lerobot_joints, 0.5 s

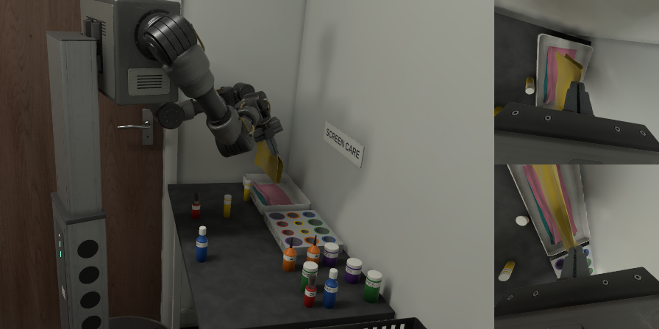R joints 35 -4 -50 77 10 -93 -35, 602 -14 233, 42 -13 -90, 86 -27 44, 2. L joints 26 -8 -5 83 1 -84 78, 652 149 233, 42 -13 -90, 86 -27 44, 2. Torso joints 942. Base. Camera -414 -1382 797, 52 78 -34, 85 -52 7
{"right_j1.pos": 35.4, "right_j2.pos": -4.0, "right_j3.pos": -49.8, "right_j4.pos": 77.2, "right_j5.pos": 10.1, "right_j6.pos": -92.7, "right_j7.pos": -35.1, "right_grip.pos": 2, "left_j1.pos": 26.4, "left_j2.pos": -7.7, "left_j3.pos": -4.6, "left_j4.pos": 82.7, "left_j5.pos": 1.4, "left_j6.pos": -84.2, "left_j7.pos": 77.7, "left_grip.pos": 2, "t1.pos": 942.2, "forward.pos": 0.0, "left.pos": 0.0, "turn_left.pos": 0.0}

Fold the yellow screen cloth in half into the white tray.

{"right_j1.pos": 36.0, "right_j2.pos": -4.5, "right_j3.pos": -48.2, "right_j4.pos": 75.0, "right_j5.pos": 9.4, "right_j6.pos": -91.4, "right_j7.pos": -36.0, "right_grip.pos": 1, "left_j1.pos": 28.1, "left_j2.pos": -7.9, "left_j3.pos": -4.7, "left_j4.pos": 79.6, "left_j5.pos": 1.7, "left_j6.pos": -82.8, "left_j7.pos": 77.8, "left_grip.pos": 0, "t1.pos": 942.2, "forward.pos": 0.0, "left.pos": 0.0, "turn_left.pos": 0.0}
